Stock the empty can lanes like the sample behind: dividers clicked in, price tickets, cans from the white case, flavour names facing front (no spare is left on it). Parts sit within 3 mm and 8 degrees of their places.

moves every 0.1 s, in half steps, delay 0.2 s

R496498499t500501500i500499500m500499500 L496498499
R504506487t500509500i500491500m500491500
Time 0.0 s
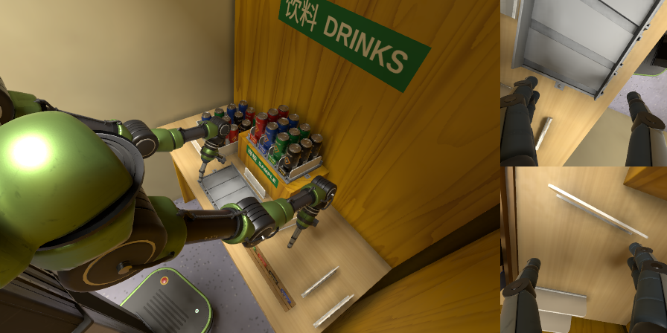C550 R565725358500600500559500581126t500425646i512574647m488574647e509641324 L468725434500600500441500419126t500575645i512426647m488426647e417640394

R517522469t500512500i500488500m500488500
R522524453503494493500t500511499i500489499m500489499
R517514448509486484500t500510499i500490499m500490499
R513498437507470484500t500511500i500489500m500489500
R514484418499454496500t500512500i500488500m500488500
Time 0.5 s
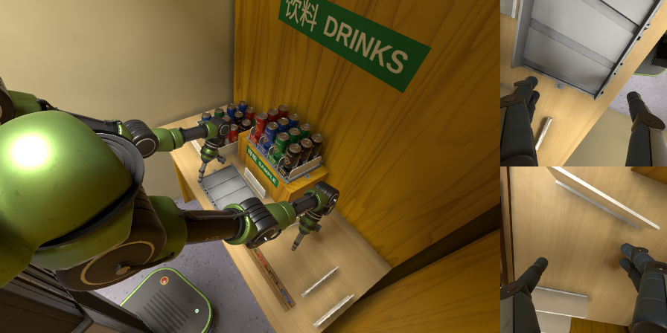C550 R568728353501600501558499582105t500438646i512560647m488560647e511640323 L468725434500600500441500419126t500575645i512426647m488426647e417640394

R520476395491436506500t500512500i500488500m500488500
R526476373490420510500t500512500i500488500m500488500
R529476363493414507500t500512500i500488500m500488500
R528476361494414503500t500512500i500488500m500488500
R524476374496422501500t500512500i500488500m500488500
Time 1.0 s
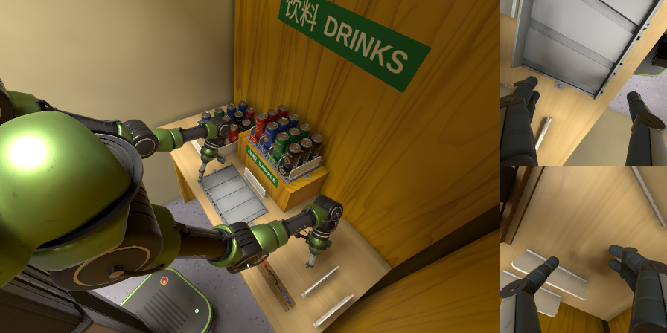C550 R573725333501600502520498598070t500456645i512543647m488543647e502651311 L468725434500600500441500419126t500575645i512426647m488426647e417640394

R519478389498432498500t500512500i500488500m500488500
R515482412500446498500t500512500i500488500m500488500
R510486431500458498500t500507498i500495499m500495499
R506490456498472498500t500521492i500484495m500484495
R504494475498484498500t500506499i500495499m500495499
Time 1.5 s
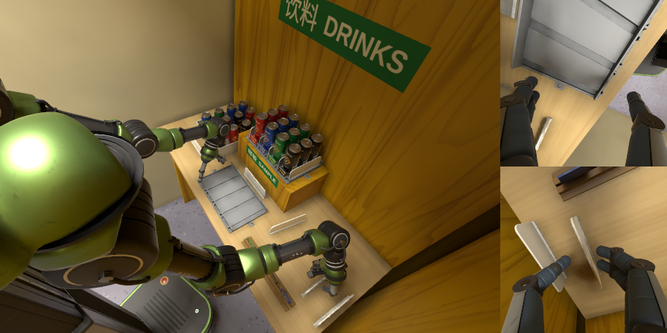C550 R578721309500600501469499595034t500474646i512525647m488525647e492659298 L468725434500600500441500419126t500575645i512426647m488426647e417640394

Rt500517494i500486496m500486496
Rt500491504i500505503m500505503
hold
hold
hold
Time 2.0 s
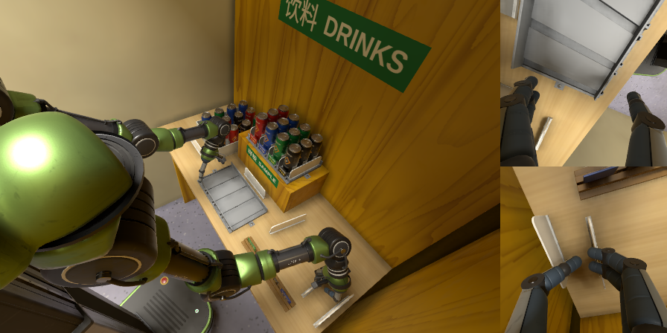C550 R579720305500600500459500591014t500485643i512516645m488516645e489660295 L468725434500600500441500419126t500575645i512426647m488426647e417640394

hold
R496496501
R494496501
hold
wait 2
B501501499
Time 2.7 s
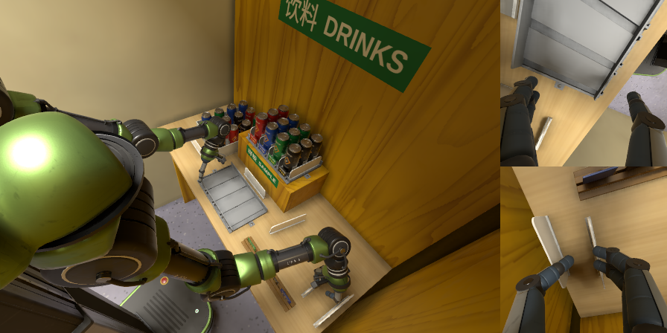C550 R579720305500600500459500591028t500477645i512522647m488522647e489660295 L468725434500600500441500419126t500575645i512426647m488426647e417640394

B508505493
B520511484
R499498504500500500500 B531516476
B534517474
B529515478
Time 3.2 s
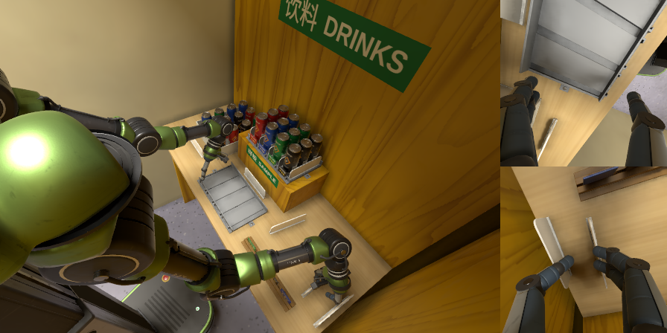C550 R579720304500600500462500593028t500477645i512522647m488522647e489660298 L472724436500600501439500421126t500575645i512426647m488426647e420639398

B518509487
hold
hold
hold
hold
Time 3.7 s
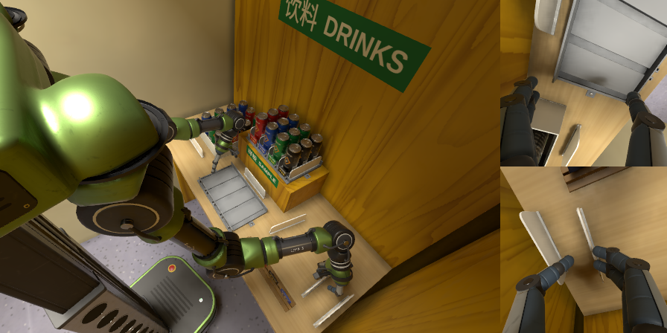C550 R582720309500600499467501594028t500477645i512522647m488522647e491660306 L482726447500600499435499424126t500575645i512426647m488426647e427640410

hold
hold
hold
hold
hold
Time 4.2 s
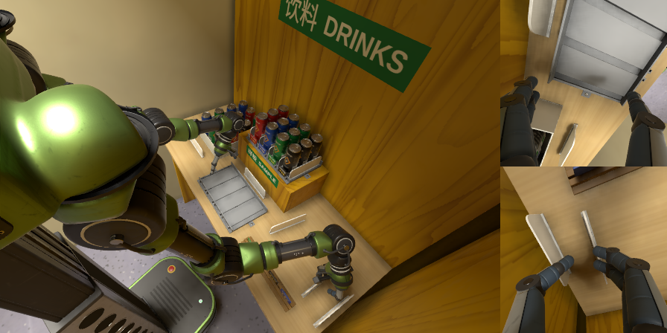C550 R582720307500600500467500594028t500477645i512522647m488522647e491660305 L482725445500600500435500424126t500575645i512426647m488426647e428639410

hold
hold
hold
L495508529505500493500t500496500i500504500m500504500
L495512552510500486500t500488500i500512500m500512500
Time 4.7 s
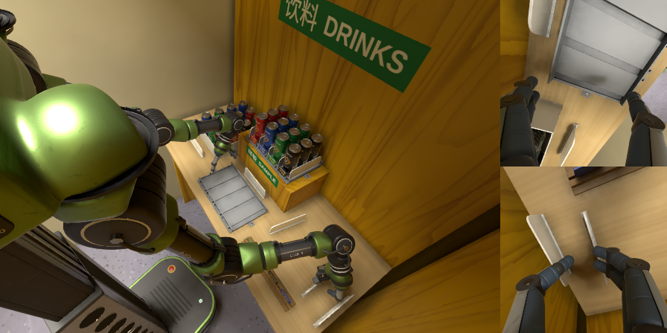C550 R581720306500600500467500595028t500477645i512522647m488522647e491660305 L482725444500600500434500424126t500575645i512426647m488426647e428640409

L492506548516500477500t500488500i500512500m500512500
L492492524521500472500t500489500i500511500m500511500
L490472502526500465500t500489500i500511500m500511500
L491442495532500460500t500489500i500511500m500511500
L491414494533500456500t500489500i500511500m500511500
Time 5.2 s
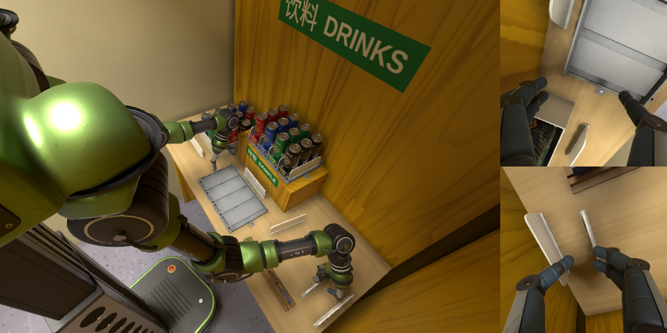C550 R582720307500600500467500594028t500477645i512522647m488522647e491660305 L482726452513599510436516425103t500561646i512441647m488441647e422645408

L493390495534500453500t500489500i500511500m500511500
R498498500 L491384497531500458500t500489500i500511500m500511500
L490392502527500467500t500489500i500511500m500511500
L484412511522502476500t500489500i500512500m500512500
L471440521520504486500t500488500i500512500m500512500
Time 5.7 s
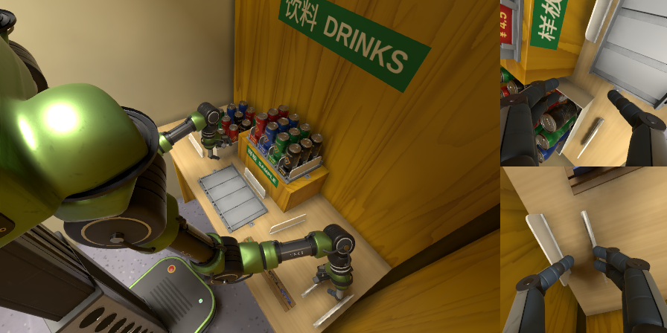C550 R582720307500600500467500595028t500477645i512522647m488522647e491660305 L481706451542585532446551433069t500543646i512458647m488458647e402660392

L452464539520506497500t500488500i500512500m500512500
L431482557521508504500
L411492573522512512500t500489497i500509498m500509498
L395498585524514518500t500497500i500503500m500503500
L390498592521514525500t500490497i500508498m500508498
